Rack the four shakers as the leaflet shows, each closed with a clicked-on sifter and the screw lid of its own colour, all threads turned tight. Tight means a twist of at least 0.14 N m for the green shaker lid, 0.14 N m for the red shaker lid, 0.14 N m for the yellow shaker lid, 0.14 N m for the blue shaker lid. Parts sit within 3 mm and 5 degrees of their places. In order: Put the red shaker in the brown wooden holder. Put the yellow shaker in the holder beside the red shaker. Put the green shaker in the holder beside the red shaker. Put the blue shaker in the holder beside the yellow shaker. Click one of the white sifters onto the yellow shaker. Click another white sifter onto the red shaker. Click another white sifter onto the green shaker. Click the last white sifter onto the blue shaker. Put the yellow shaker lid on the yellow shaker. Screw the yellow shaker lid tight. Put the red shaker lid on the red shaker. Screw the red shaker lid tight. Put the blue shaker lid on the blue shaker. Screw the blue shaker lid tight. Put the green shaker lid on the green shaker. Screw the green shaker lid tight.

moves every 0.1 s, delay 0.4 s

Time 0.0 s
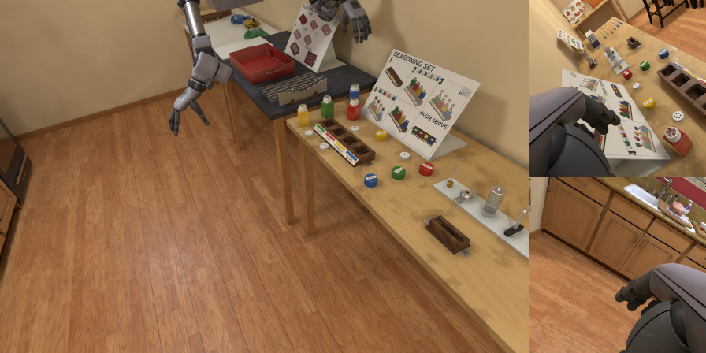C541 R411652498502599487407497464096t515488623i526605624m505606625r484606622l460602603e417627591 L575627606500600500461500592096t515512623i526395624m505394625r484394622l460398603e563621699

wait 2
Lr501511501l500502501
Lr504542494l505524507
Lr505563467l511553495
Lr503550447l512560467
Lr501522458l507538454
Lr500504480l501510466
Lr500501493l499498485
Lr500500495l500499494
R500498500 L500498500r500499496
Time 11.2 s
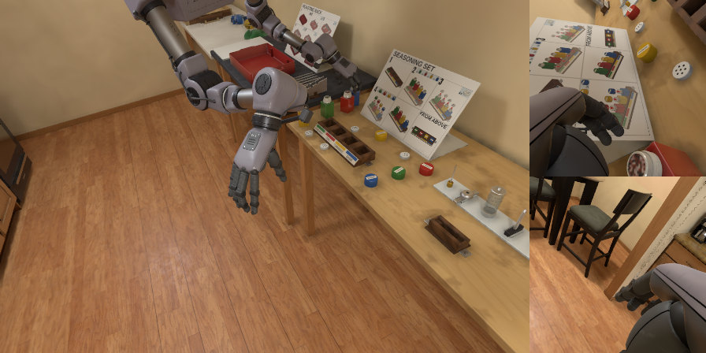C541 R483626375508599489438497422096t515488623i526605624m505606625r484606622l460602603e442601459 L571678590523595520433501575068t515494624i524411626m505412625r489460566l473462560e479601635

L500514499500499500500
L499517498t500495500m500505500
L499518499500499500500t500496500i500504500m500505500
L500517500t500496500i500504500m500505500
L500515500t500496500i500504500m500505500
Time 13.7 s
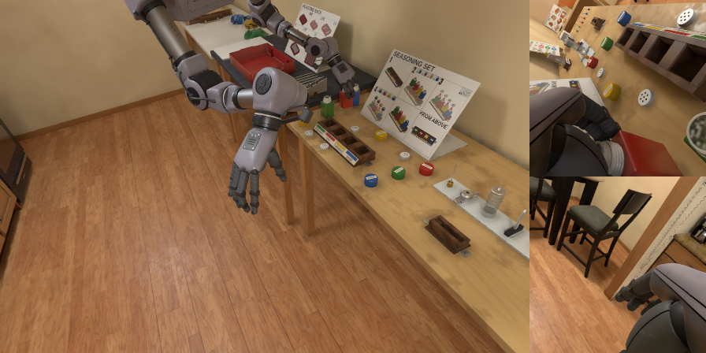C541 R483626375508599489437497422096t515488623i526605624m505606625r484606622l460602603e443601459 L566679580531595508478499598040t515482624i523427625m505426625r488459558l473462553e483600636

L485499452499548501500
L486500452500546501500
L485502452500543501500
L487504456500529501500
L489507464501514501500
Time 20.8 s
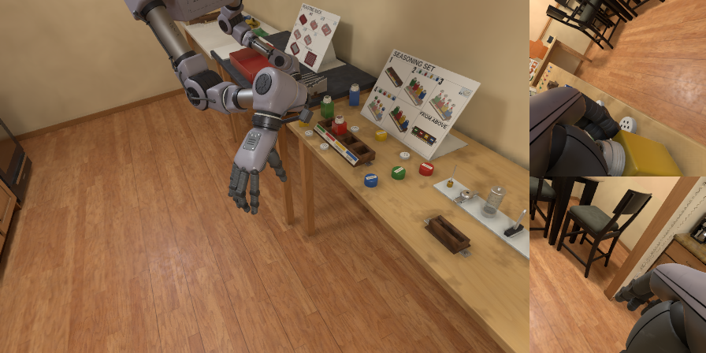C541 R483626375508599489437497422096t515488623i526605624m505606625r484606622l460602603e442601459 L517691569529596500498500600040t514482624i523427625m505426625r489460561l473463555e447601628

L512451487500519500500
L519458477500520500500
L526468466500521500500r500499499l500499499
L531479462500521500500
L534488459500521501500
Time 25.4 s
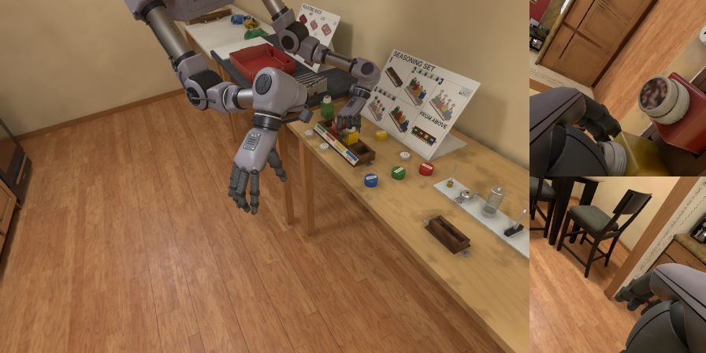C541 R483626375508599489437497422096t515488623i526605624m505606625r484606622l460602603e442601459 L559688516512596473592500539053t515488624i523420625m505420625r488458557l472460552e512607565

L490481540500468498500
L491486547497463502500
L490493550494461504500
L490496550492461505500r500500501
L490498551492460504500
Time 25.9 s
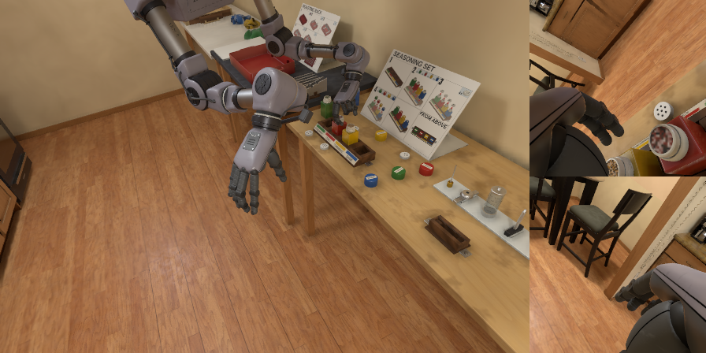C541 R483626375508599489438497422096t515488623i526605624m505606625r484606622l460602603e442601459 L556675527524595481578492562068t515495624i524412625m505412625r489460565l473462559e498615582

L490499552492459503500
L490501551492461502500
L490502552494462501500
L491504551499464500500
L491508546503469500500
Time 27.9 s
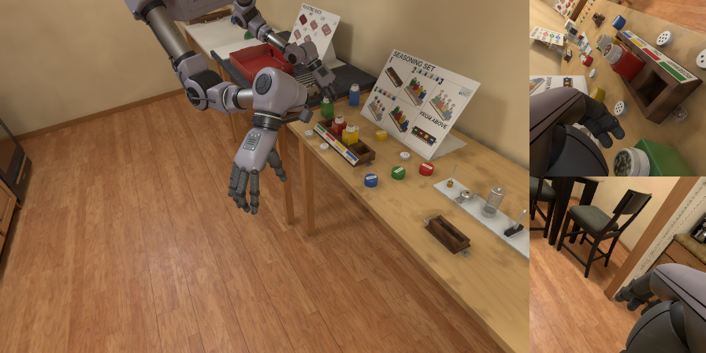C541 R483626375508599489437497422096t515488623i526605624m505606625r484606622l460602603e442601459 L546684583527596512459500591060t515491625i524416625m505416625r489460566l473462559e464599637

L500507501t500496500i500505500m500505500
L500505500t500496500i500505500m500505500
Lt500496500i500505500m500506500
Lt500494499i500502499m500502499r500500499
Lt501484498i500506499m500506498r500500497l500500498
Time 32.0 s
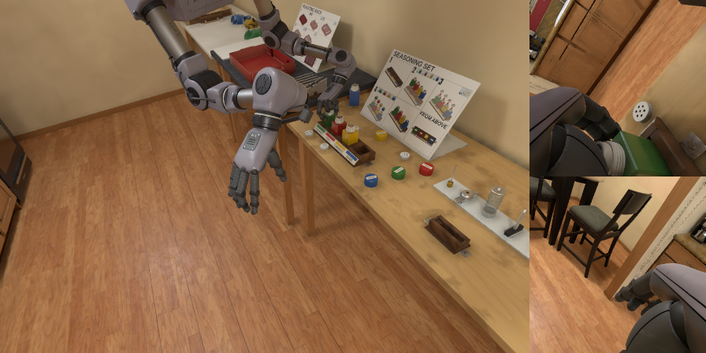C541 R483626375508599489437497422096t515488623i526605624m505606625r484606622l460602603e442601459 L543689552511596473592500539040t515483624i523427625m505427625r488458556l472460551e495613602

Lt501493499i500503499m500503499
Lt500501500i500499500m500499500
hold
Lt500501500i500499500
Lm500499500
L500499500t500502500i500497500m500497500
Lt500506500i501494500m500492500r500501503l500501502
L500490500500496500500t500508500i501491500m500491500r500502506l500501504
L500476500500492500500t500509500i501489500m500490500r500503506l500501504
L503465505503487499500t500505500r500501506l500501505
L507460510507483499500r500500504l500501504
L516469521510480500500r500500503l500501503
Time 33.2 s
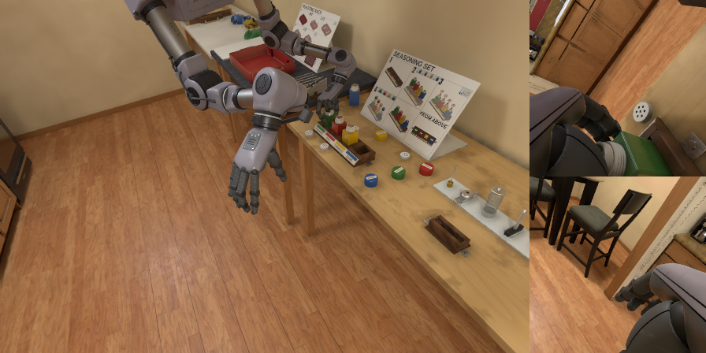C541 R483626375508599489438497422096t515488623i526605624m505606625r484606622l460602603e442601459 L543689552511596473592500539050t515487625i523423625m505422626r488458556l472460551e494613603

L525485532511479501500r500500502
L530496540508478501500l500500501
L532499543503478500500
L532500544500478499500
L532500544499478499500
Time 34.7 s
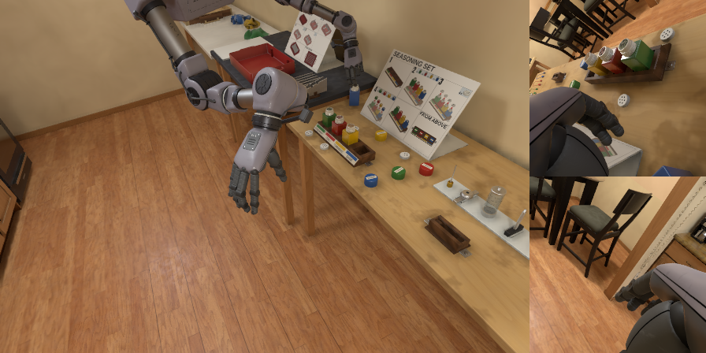C541 R483626375508599489438497422096t515488623i526605624m505606625r484606622l460602603e442601459 L579674601527596498522496597068t515495625i524412625m505412626r489460566l473462559e509583644

hold
L499507499i500501500m500501500
L499514499t500497500i500504500m500504500
L499518499500499500500t500496500i500505500m500505500
L500517500i500505500m500505500
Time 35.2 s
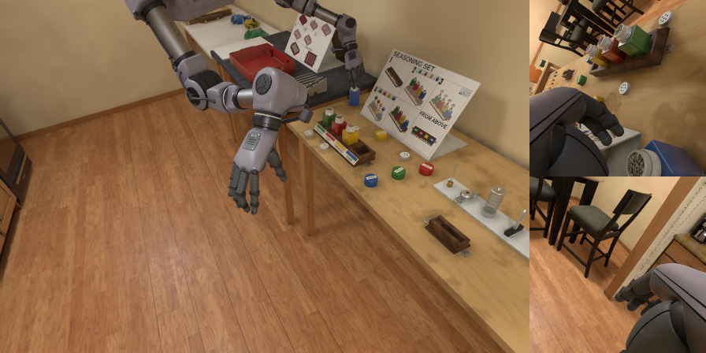C541 R483626375508599489438497422096t515488623i526605624m505606625r484606622l460602603e442601459 L582678604532594493522500598068t515495625i524412625m505412626r489460566l473462559e510585642

L500516501t500496500i500505500m500505500
L500515500t500496500i500505500m500505500
L500513500t500496500i500505500m500505500
L500510500t500496500i500505500m500506500
L500506500t500496500i500505500m500506500
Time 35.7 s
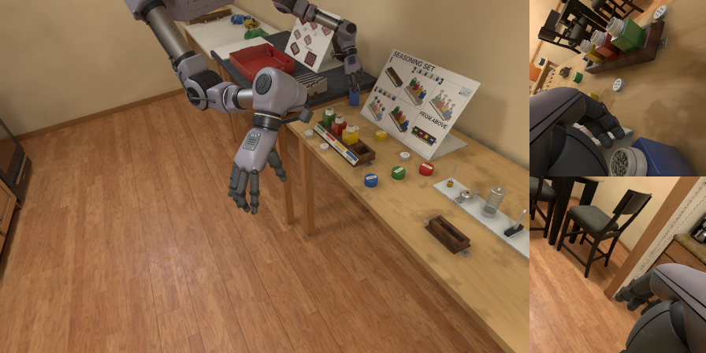C541 R483626375508599489437497422096t515488623i526605624m505606625r484606622l460602603e442601459 L581684604533594493521500598060t515492625i524416625m505417626r489460566l473462559e509590637

L500504500t500496500i500505500m500506500
L500502501t500496500i500505500m500503500
L500501501t501500500i500505500m500500499
Lt501494500i500502500m500504499
Lt501484497i500506498m500509497r500500497l500500498
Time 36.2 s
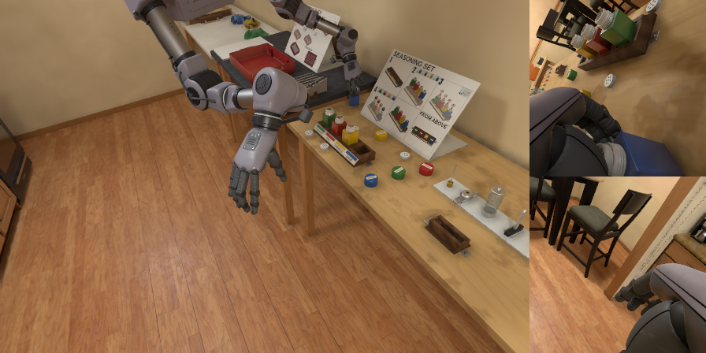C541 R483626375508599489437497422096t515488623i526605624m505606625r484606622l460602603e442601459 L581690604533594493521500598046t515486625i523424625m505425626r489460566l473462559e511594631

Lt502474494i499511497m500513496
Lt502474494i499512497m500513496r500500497l500500497
L500498499500501500500t502473494i499514498m500514496r500500497
L499486497500506500500t502474494i499514497l500500498
L498473494500513500500r500500497l500500498
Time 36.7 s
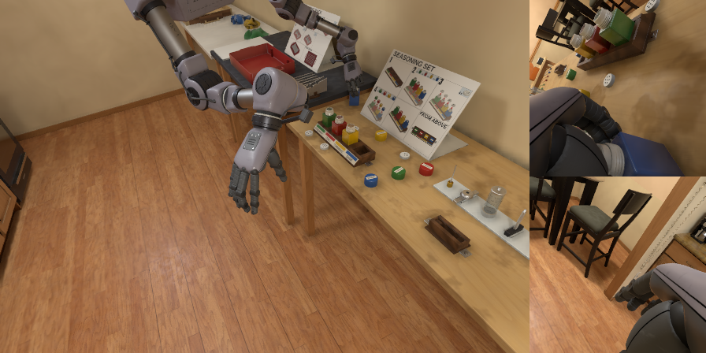C541 R483626375508599489438497422096t515488623i526605624m505606625r484606622l460602603e442601459 L581691604533594493521500598041t515484624i523427625m505427625r489460564l473462558e511594631

L495466484500520500500i499513497r500499497l500500498
L491466471500525500500
L487474460500528500500r500499497l500499498
L485483454499530501500
L484492450499530501500
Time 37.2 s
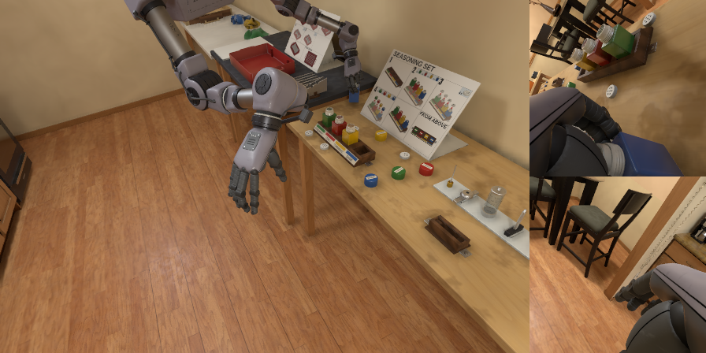C541 R483626375508599489438497422096t515488623i526605624m505606625r484606622l460602603e442601459 L581684602532594490533499594040t515483624i523428625m505428625r489460560l473462555e511591634

L485497449500530500500r500499499l500499498
L484500448500529500500
L485502449500526501500
L487506456500517501500
L489509463500509500500
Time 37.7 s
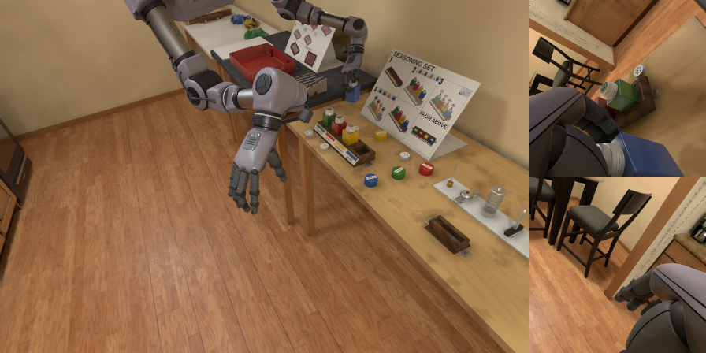C541 R483626375508599489437497422096t515488623i526605624m505606625r484606622l460602603e442601459 L573674580522594475575500566040t515483624i523428625m505428625r488459556l473461552e512594629

L492507479
hold
hold
hold
hold
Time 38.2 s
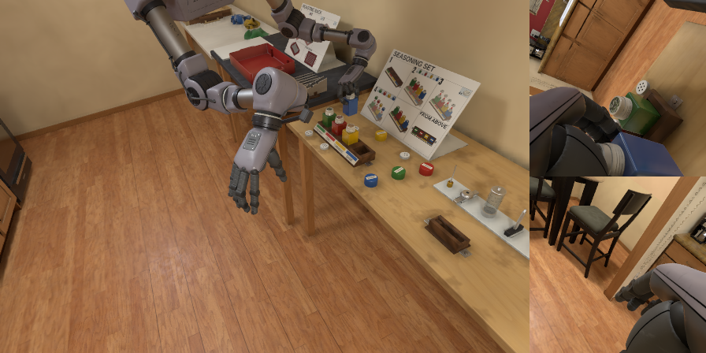C541 R483626375508599489437496422096t515488623i526605624m505606625r484606622l460602603e443601459 L566677558513594469592500539040t515483624i523428625m505428625r488458556l472460551e512606606

B508496500
B521488500
B535479500
B544474500
B545473500
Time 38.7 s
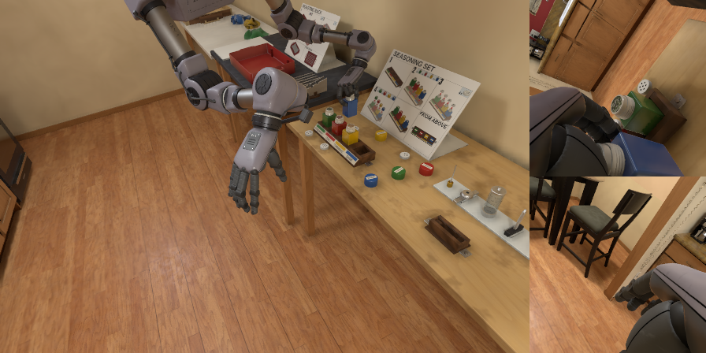C541 R483626375508599489437497422096t515488623i526605624m505606625r484606622l460602603e442601459 L565677557513594469592500539040t515483624i523428625m505428625r488458556l472460551e512607604

B541475500
B532481500
B517490500
hold
hold
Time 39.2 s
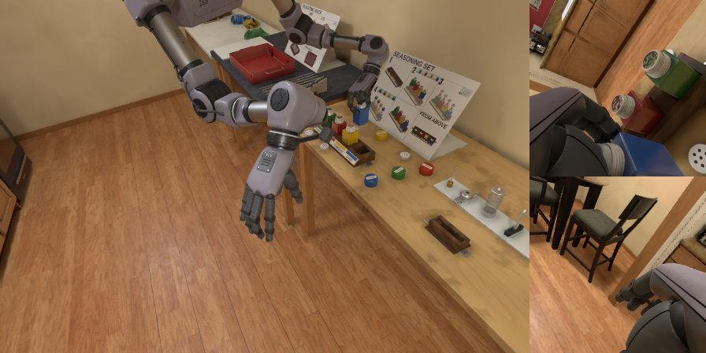C541 R492626354508599489438497422096t515488623i526605624m505606625r484606622l460602603e450601440 L574677536513594469592500539040t515483624i523428625m505428625r488458556l472460551e519607586

hold
hold
hold
L500497500
L499486498
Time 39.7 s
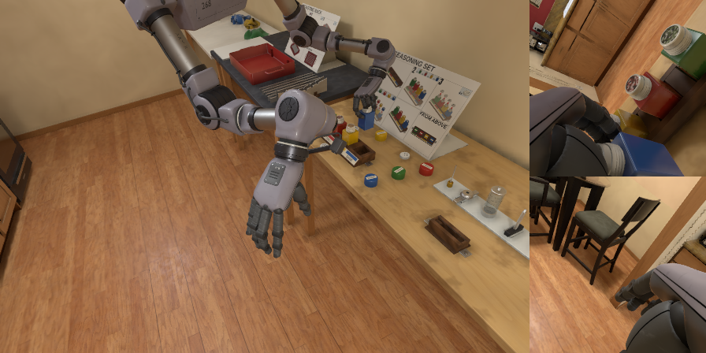C541 R494626347508599489438497422096t515488623i526605624m505606625r484606622l460602603e454601431 L576677530513594469592500539040t515483624i523428625m505428625r488458556l472460551e523607577

L498473496
L496464487
L493464476
L488473463
L485485455
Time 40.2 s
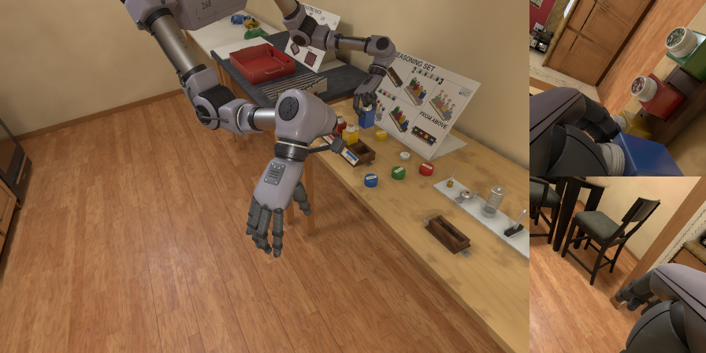C541 R494626347508599489438497422096t515488623i526605624m505606625r484606622l460602603e454601431 L576673529513594469592500539040t515483624i523428625m505428625r488458556l472460551e523606578

L484499452
L485511454
L488526463
L491536474
L495540486
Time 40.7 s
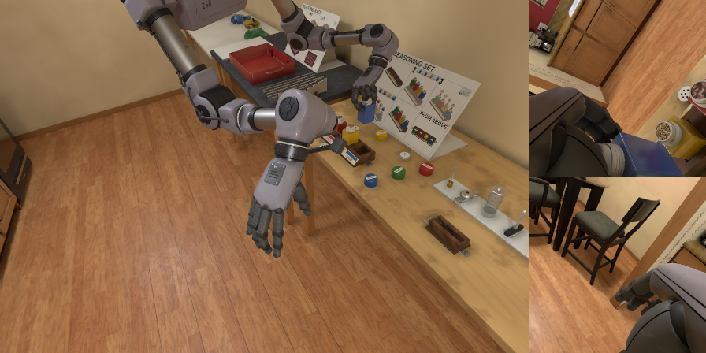C541 R494626347508599489437497422096t515488623i526605624m505606625r484606622l460602603e454601431 L571660512513594469592499539040t515483624i523428625m505428625r488458556l472460551e519609574

L498535495500500500500
L500521500
hold
hold
hold
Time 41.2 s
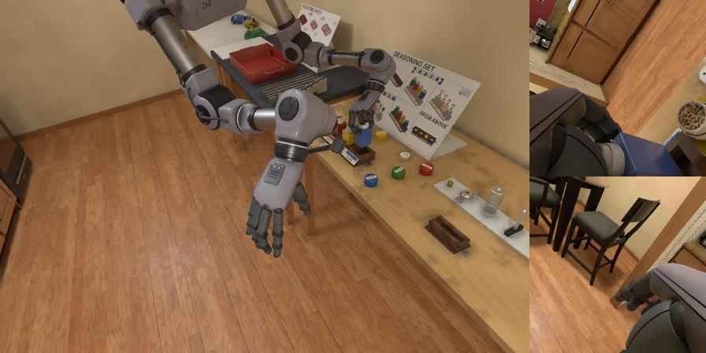C541 R494626347508599489437496422096t515488623i526605624m505606625r484606622l460602603e454601431 L566676498513594469592500539040t515483624i523428625m505428625r488458556l472460551e514613554

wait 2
L500501501
L500504501
L500506501
L500507500
L500509500
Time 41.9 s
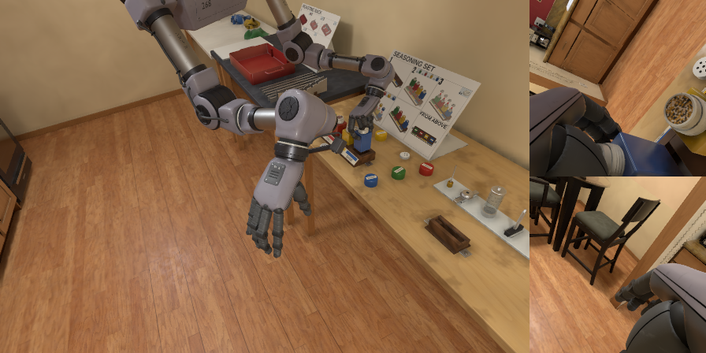C541 R494626347508599489438497422096t515488623i526605624m505606625r484606622l460602603e454601431 L566680498513594469592500539040t515483624i523428625m505428625r488458556l472460551e514613553

L500512500
L500513500
L500511500
L501508500
L500506500
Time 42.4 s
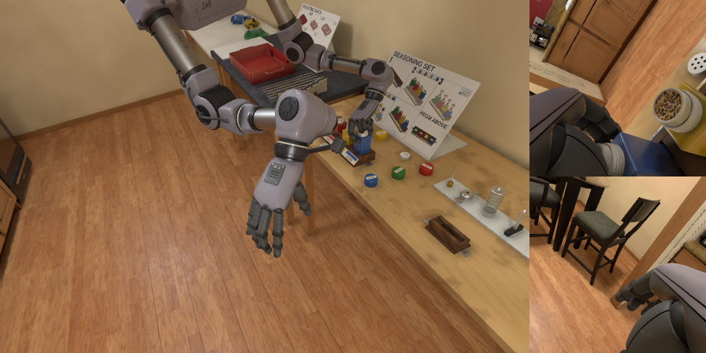C541 R494626347508599489437497422096t515488623i526605624m505606625r484606622l460602603e454601431 L566684498513594469592500539040t515483624i523428625m505428625r488458556l472460551e515613552

L500503500
hold
hold
Lt502479496i499510498m500510498r500499500l500499500
Lt501493499i500503499m500503499r500499500l500499500
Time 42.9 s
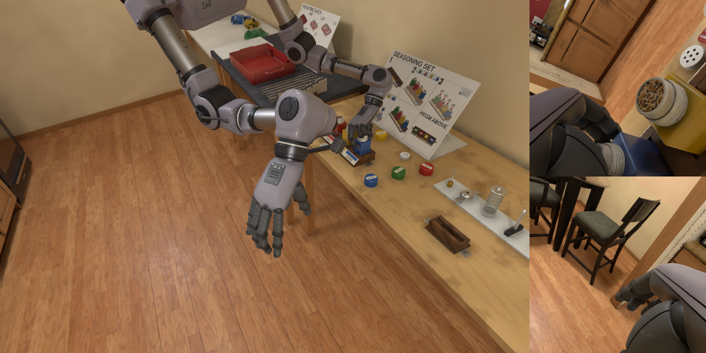C541 R494626347508599489437497422096t515488623i526605624m505606625r484606622l460602603e454601431 L566689498513594469592500539040t515483624i523428625m505428625r488458556l472460551e517612549

L501499500t500501500i500499500m500500499r500501500l500501500
Lm500500499r500501500l500501500
Lt500501500m500499500
Li500499500
Lt500502500i500497500m500497500
Lt500501500i500497500r500500502l500500502
L500488500501495501500t500503500i500495500m500495500r500501503l500501503
L499473500503488501500t500505500i501493500m500493500r500501505l500501504
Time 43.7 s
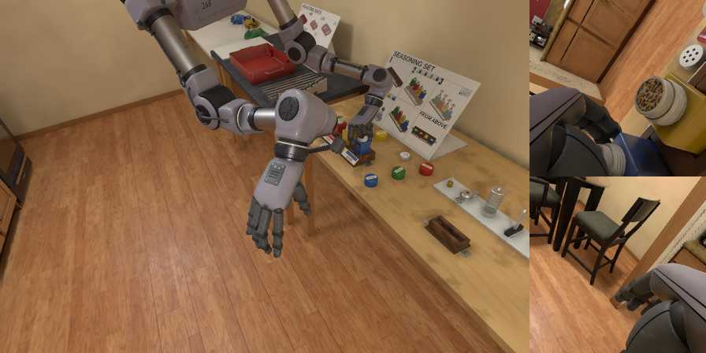C541 R494626347508599489437497422096t515488623i526605624m505606625r484606622l460602603e454601431 L566689498513594469592500539044t515486625i523426625m505426625r488458556l472461551e517612549

L494462503504480499500t500503500r500501506l500501505
L486458507504473496500r500501506l500501505
L474466516501469498500
L462483526497468503500r500500503l500500502
L454496533493467507500
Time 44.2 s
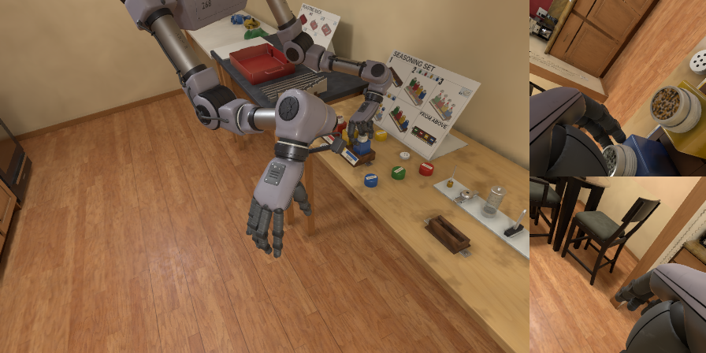C541 R494626347508599489438497422096t515488623i526605624m505606625r484606622l460602603e454601431 L566683498515595472589500546053t515489625i523420626m505420625r488459559l473462554e514613553

L451500534491467507500r500500501
L452506533491467507500
L457515530493468507500
L470531522498469511500
L487546510505471517500
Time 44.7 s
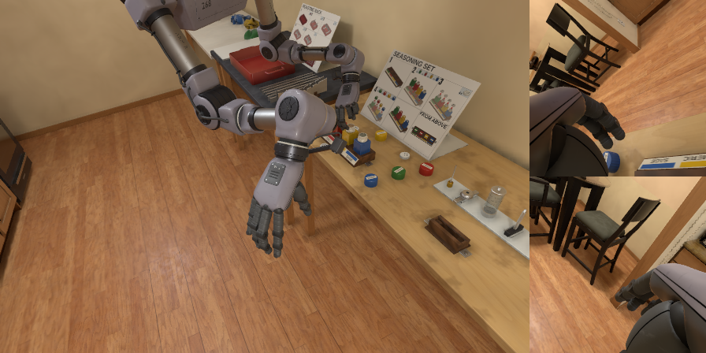C541 R494626347508599489438497422096t515488623i526605624m505606625r484606622l460602603e454601431 L552670508525596484553501585058t515490625i524417625m505417625r489460566l473462559e489615578

L499551500508478518500
L502547497508488514500
L501532499506496508500
hold
L500503500501500501500
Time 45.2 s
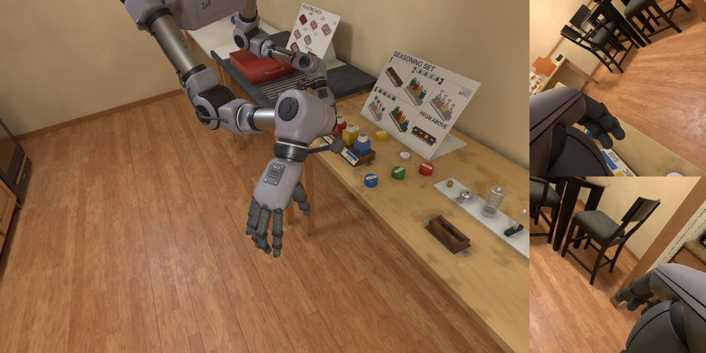C541 R494626347508599489438497422096t515488623i526605624m505606625r484606622l460602603e454601431 L534682521514599490498510599058t515490625i524417625m505417625r489460566l473462559e465609590

hold
hold
L500502500t500496500i500504500m500504500
L499506500t500495500i500505500m500505500
L499510500m500505500
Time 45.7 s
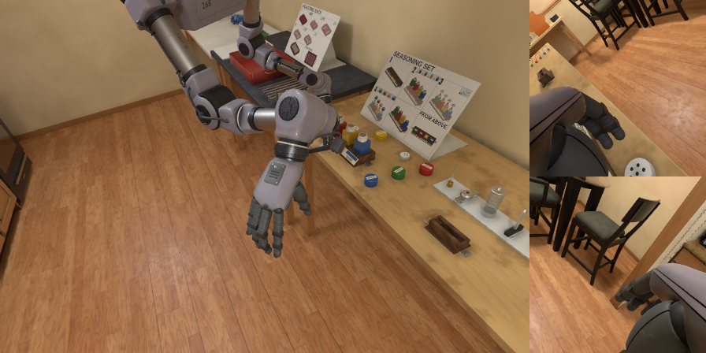C541 R494626347508599489438497422096t515488623i526605624m505606625r484606622l460602603e454601431 L534696521500600500486501599058t515490625i524417625m505417625r489460566l473462559e469613580

L499511500t500496500i500505500m500505500
L499510500t500496500i500505500m500505500
L499509500t500496500i500505500m500505500
L500508500t500496500i499505500m500505500
L501506500t500496500i499505500m500505500
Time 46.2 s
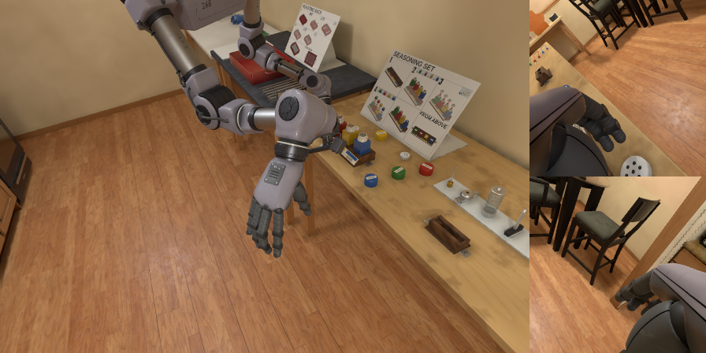C541 R494626347508599489437497422096t515488623i526605624m505606625r484606622l460602603e454601431 L534698521500600500486500599050t515486625i523421625m505422625r489460566l473462559e470613580

L501505500t500495500i499505500m500505500
Lt500495500i499506500m500505500
L500502500t500495500i499506500m500505500
L499502500t500498500i500501500m500501500
Lt501485497i500506498m500506498r500500498l500500499
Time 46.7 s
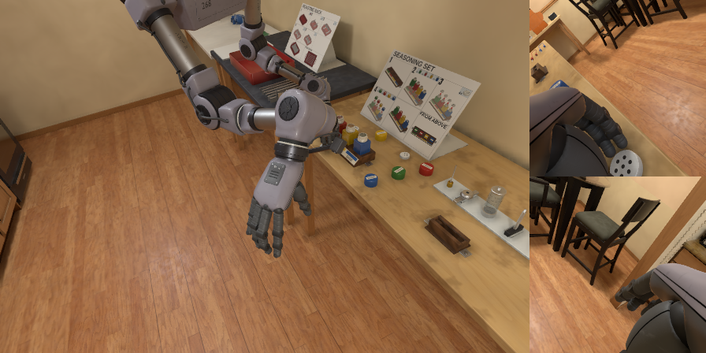C541 R494626347508599489437497422096t515488623i526605624m505606625r484606622l460602603e454601431 L534703521500600499486501599036t515481625i523429626m505429625r489460566l473462559e471614578

Lt502472491i499512496m500511495r500500497l500500497
Lt503464487i499517494m500515493r500500497
Lr500500497
Li499518494m500516493r500500497l500500498
L500492500t504466487r500500497l500500498
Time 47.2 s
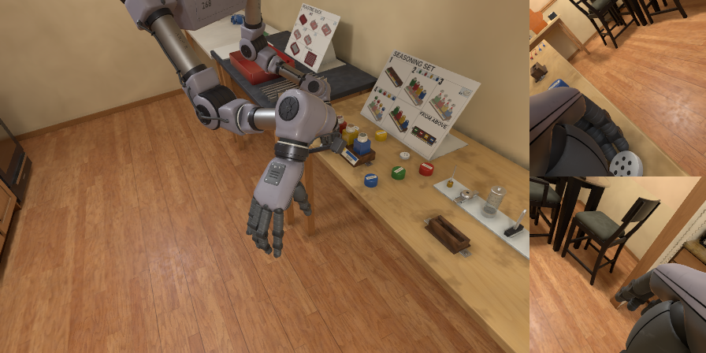C541 R494626347508599489438497422096t515488623i526605624m505606625r484606622l460602603e454601431 L534703521500600500486500599030t515479625i522433626m505433626r489460566l473462559e471614578

L500477500r500500497l500500498
L501462500r500499497l500499498
L502452500
L509448498r500499498l500499498
L520451497
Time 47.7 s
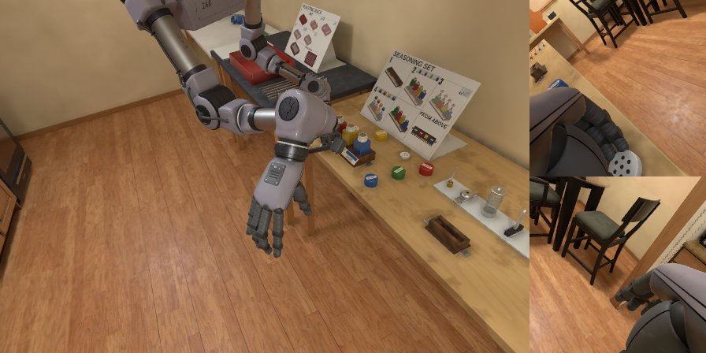C541 R494626347508599489437497422096t515488623i526605624m505606625r484606622l460602603e454601431 L534702521500600500486500599027t514476624i522434625m505434625r489460561l473462555e471614578

L534463494
L545480492r500499499l500499499
L547495491
L541506493
L527508496
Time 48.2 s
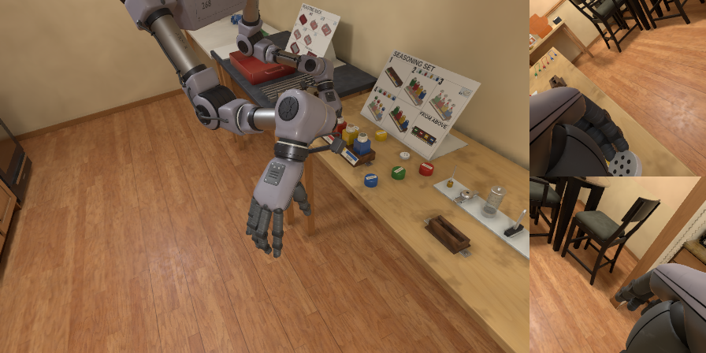C541 R494626347508599489438497422096t515488623i526605624m505606625r484606622l460602603e454601431 L537679520501600500486500599027t514476624i522434625m505434625r488459557l473461552e470612585

L512505498
hold
hold
hold
L499501499
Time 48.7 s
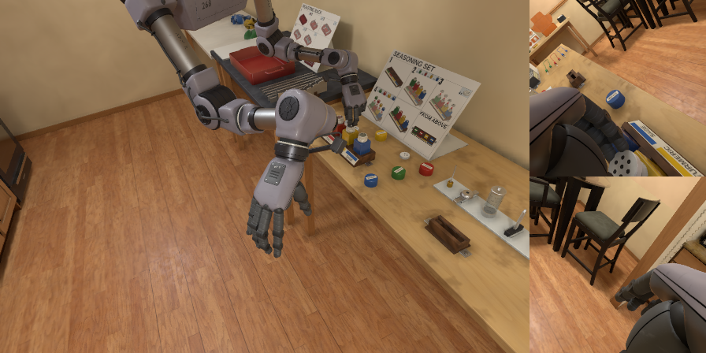C541 R494626347508599489437497422096t515488623i526605624m505606625r484606622l460602603e454601431 L558676517500600500486500599027t514476624i522434625m505434625r488458556l472460551e489614582

L499502498
L499504498
L500505500
L500505500
L500504500
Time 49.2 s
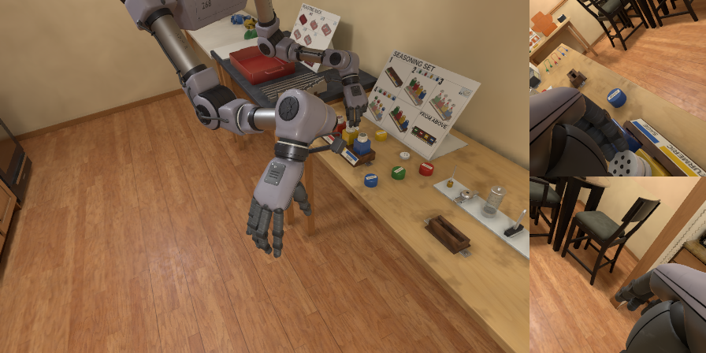C541 R494626347508599489438497422096t515488623i526605624m505606625r484606622l460602603e454601431 L558677516500600500486500599027t514476624i522434625m505434625r488458556l472460551e490614582

L500505500
L500507501t505466487
L500508501
L499509502
L498509502
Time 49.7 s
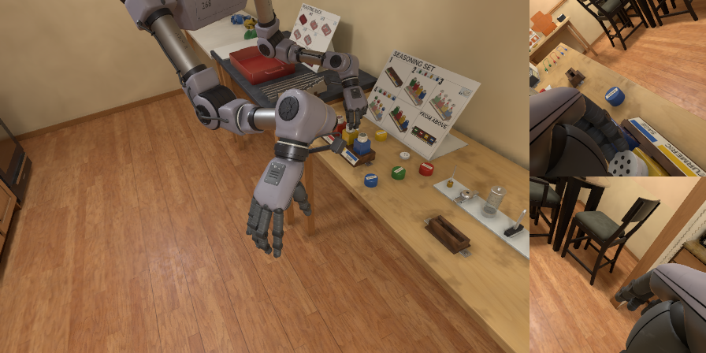C541 R494626347508599489437497422096t515488623i526605624m505606625r484606622l460602603e454601431 L558679516500600500486501599027t514476624i522434625m505434625r488458556l472460551e489614580

hold
hold
L499504501t502473492i499513496m500512496
L499502501t501491498i500505499m500504499
L499500501t500501500i500499500m500500499
